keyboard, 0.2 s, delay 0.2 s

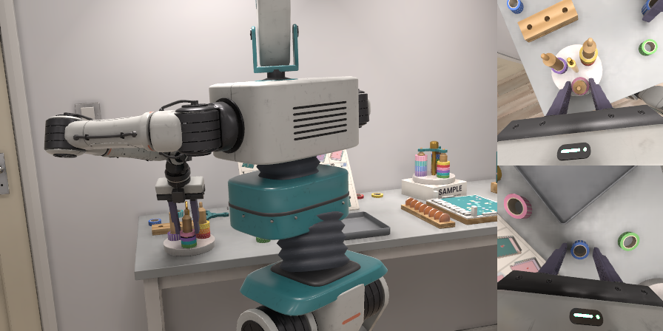R 50 488 1546, 0 100 0, -56 0 -83, 66. L -202 435 1362, 2 94 34, 100 0 -6, 44. Base. Camera 509, -1 19 98, 100 5 0

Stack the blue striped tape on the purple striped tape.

R> x36 L> z14
